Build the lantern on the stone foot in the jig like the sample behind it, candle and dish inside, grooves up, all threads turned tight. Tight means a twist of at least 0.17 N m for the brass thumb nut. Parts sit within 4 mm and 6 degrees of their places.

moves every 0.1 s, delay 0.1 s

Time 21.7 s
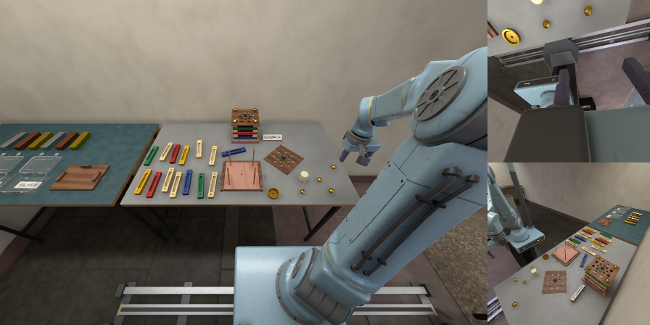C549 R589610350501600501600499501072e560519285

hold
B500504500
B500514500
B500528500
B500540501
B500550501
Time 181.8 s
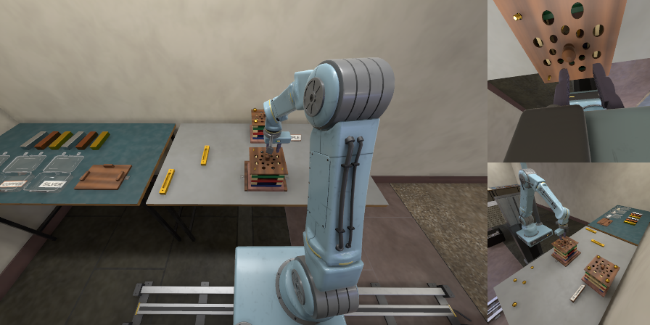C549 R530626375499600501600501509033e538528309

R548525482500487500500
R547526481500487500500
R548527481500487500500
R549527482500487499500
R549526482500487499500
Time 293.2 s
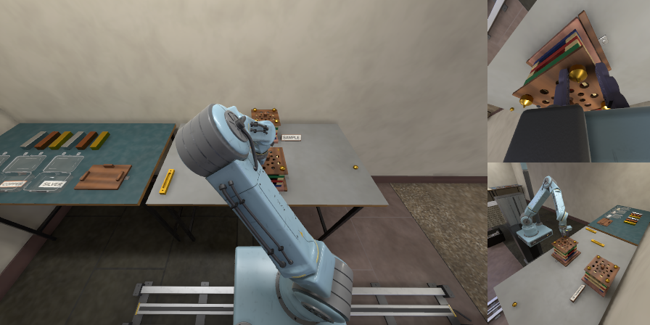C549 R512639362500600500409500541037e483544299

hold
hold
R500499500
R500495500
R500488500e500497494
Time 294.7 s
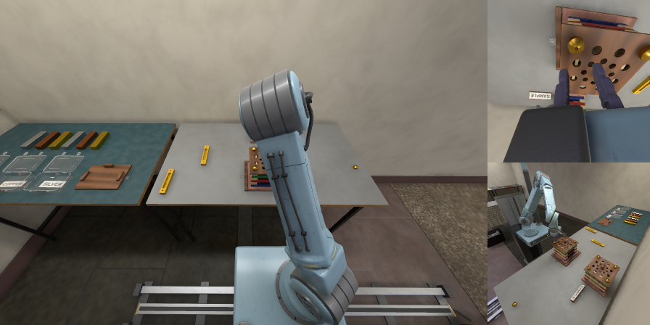C549 R547630371500600500411500454033e513534311

R555516513500460501500
R556517513500459501500
R556517513501459500500
R556518514501459500500
R556518514500459500500
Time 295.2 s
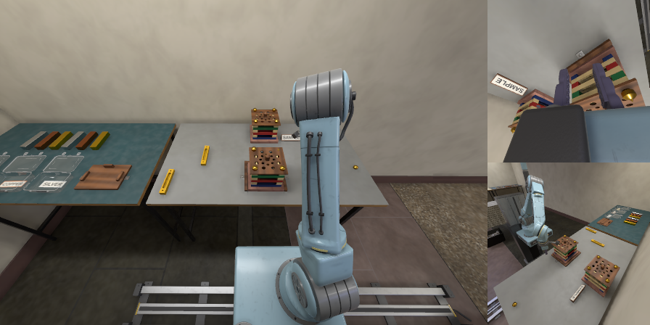C549 R577639378500600500468500405033e538539325

R557518514500458500500
R556518513501459501500
R556518513501459501500
R557518513501458500500
R556518514501459500500
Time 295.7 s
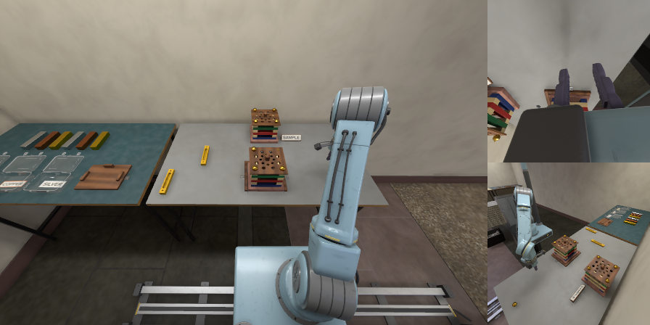C549 R611650386500600500551500414033e567551333

R556518514500459500500
R556519514500459499500
R555519514501460500500
R554518513501463500500
R547515511501472500500
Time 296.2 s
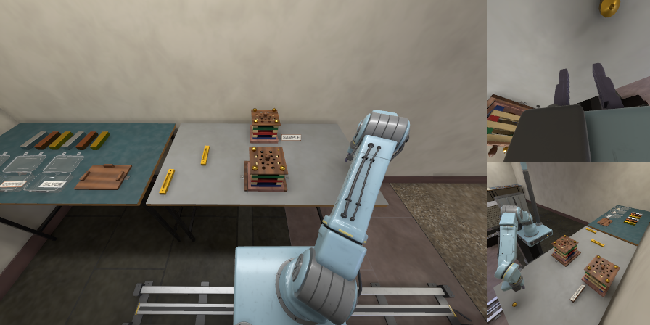C549 R641659394500600500595500469033e593572336

R538513509501481500500
R524508507501490499500
R511504504
R503501502
R501500500500500500500
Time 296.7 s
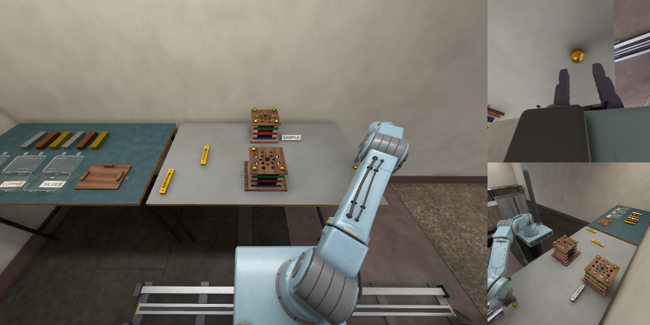C549 R650662396500600501598500481033e601585336

hold
hold
R499504500
R499508500
R499515499
R499519498
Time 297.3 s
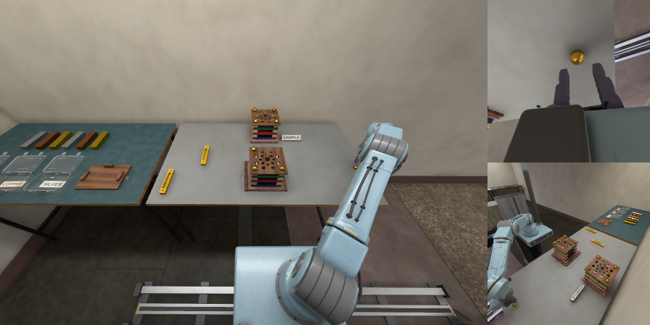C549 R650664396500600500598500482033e601587337

R499521499
R500517500
R501513500
R501507499500500500482
R501503500
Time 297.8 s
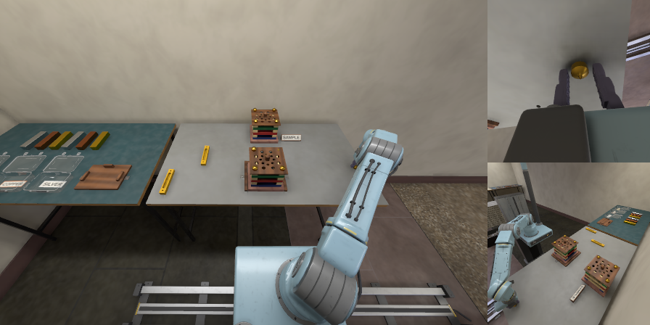C549 R650674395500600500598500482032e602591337

R502501500
hold
hold
hold
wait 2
R500495500
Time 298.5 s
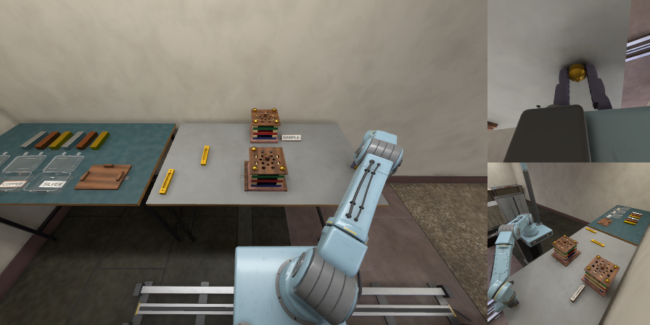C549 R650674395500600500598500482024e602592337

R500488500
R499474500500499500500
R496462500500497500500
R486459500500488500500
R474465499500478500500
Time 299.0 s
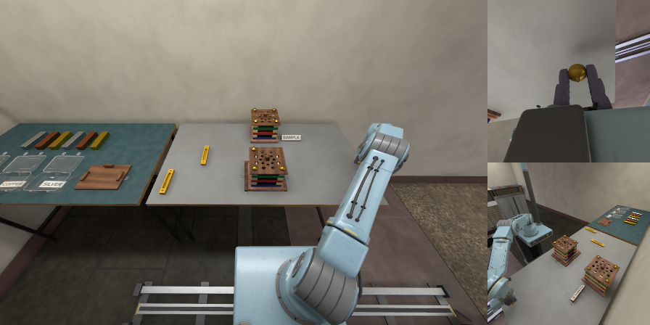C549 R646658395500600500600500494024e599581335

R462475499500467500500
R452483499500459500500
R447487499500455500500
R446487498500454500500
R446488498500453500500
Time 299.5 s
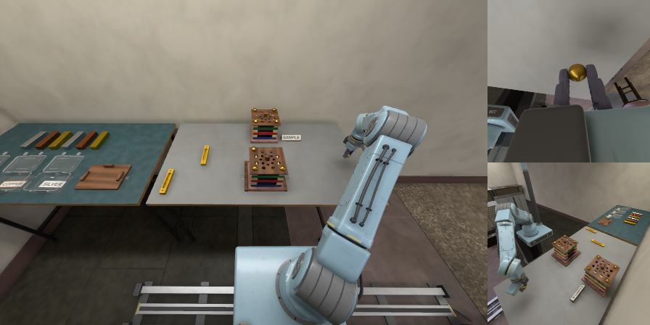C549 R622650394500600500580500560024e589561330

R445488498500453501500
R446488498500454501500
R447488498500453500500
R447488498500453500500
R445488498500453501500
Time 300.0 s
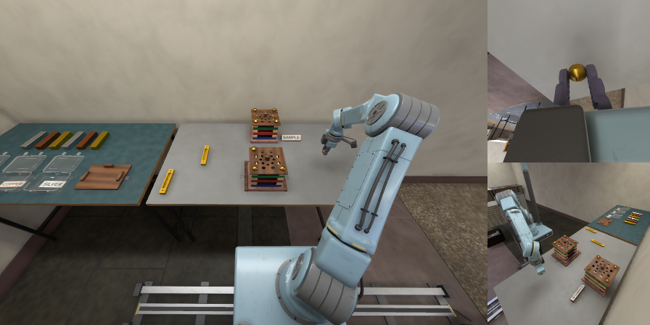C549 R593643393501600500503500600024e581549325

R446488498500454501500
R446488499500453501500
R446488498500453500500
R447488498500454500500
R446488498500455501500
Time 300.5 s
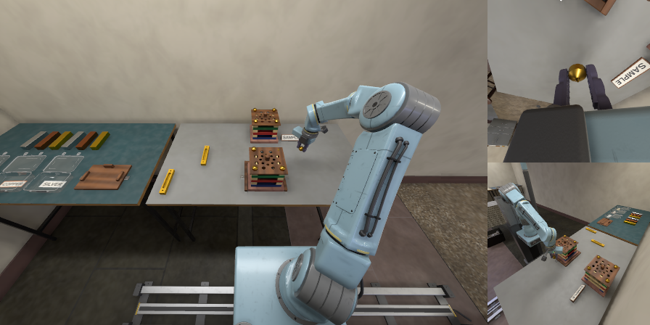C549 R563637392501600500425500566024e573543323

R448489499500458501500
R456492498500468500500
R466494499500479500500
R478497500500489501500
R490499500500496501500
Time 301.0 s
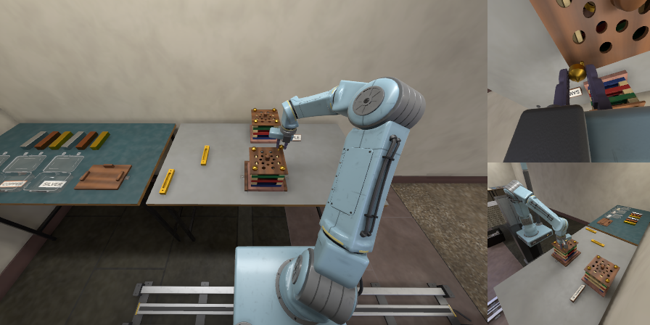C549 R542633391500600500402500519024e567542324

hold
hold
R500500500
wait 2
R501501503
R502502507
R502504507
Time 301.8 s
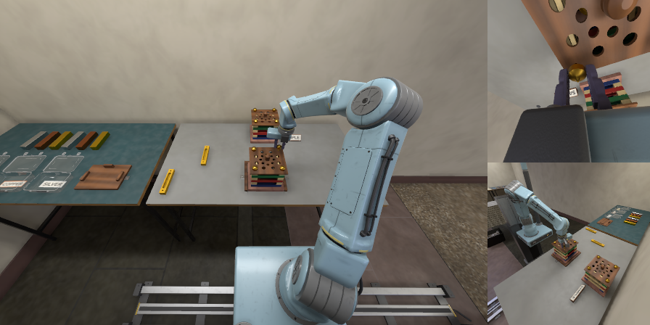C549 R542633392500600500402500519024e567543325

R501505504
R501505502
R500505501
R500505500
R500504499
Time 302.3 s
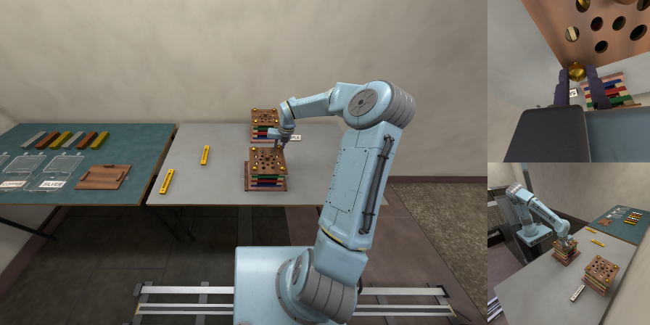C549 R542636394500600500402500519024e567545327

hold
R500501500
hold
hold
R500502500
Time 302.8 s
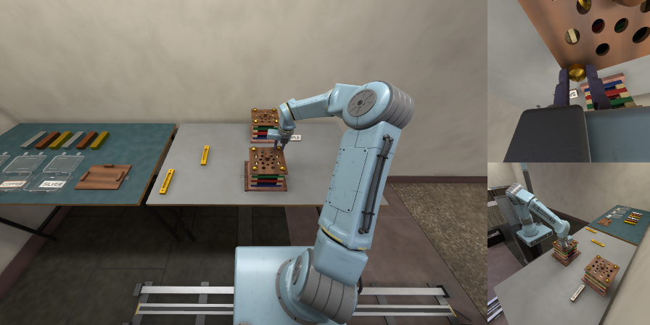C549 R542637393500600500402500519024e567545327

R500505500500503500500
R499504498500515499500
R499501497500529500500
R498501496499541500500
R497501496499549500500
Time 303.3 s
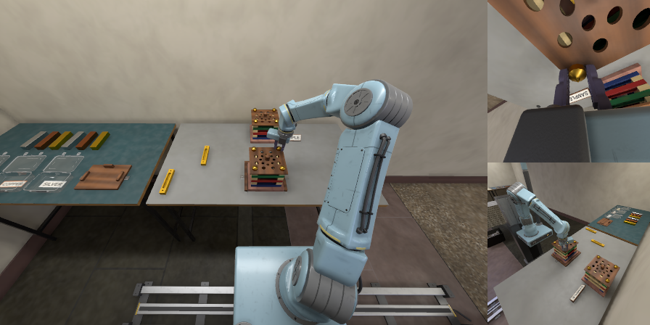C549 R542638392500600500422500562024e564544327

R496501496499553499500
R495501497500555499500
R494501498500556499500
R494501499499555500500
R494500500499555500500
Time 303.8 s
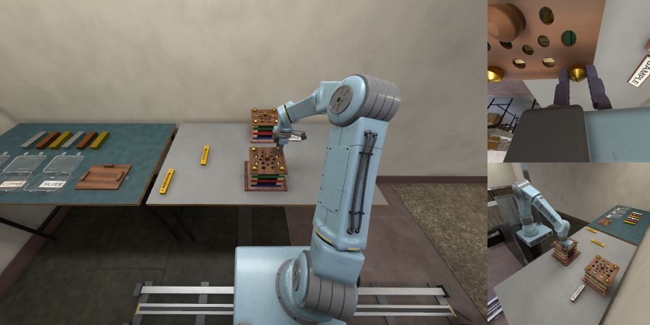C549 R539638391499600500503500600024e554540326

R494500501499557499500
R495500502499558499500
R495500503499558499500
R497500504500558500500
R498500505500558500500
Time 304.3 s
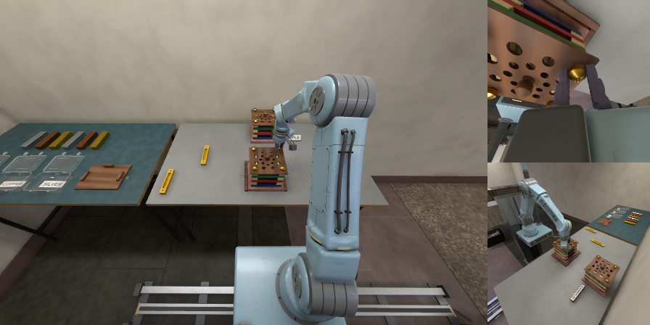C549 R537638392500600500590500545024e543540326

R499500505499558499500
R500500505499559499500
R501500505500559500500
R503500505500558500500
R504500504499558499500
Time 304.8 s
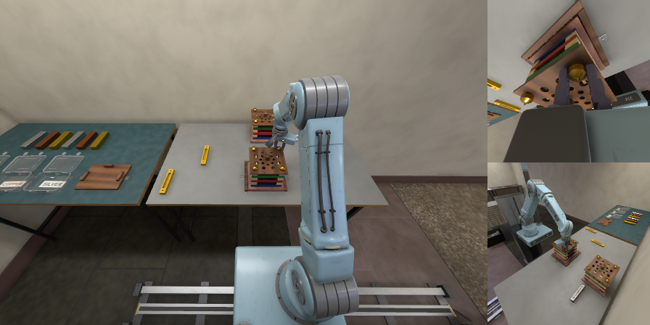C549 R537638396500600500574500433024e532542327

R505500503499559499500
R505500502499558500500
R506500501500557500500
R506500499500557499500
R506500498499558499500
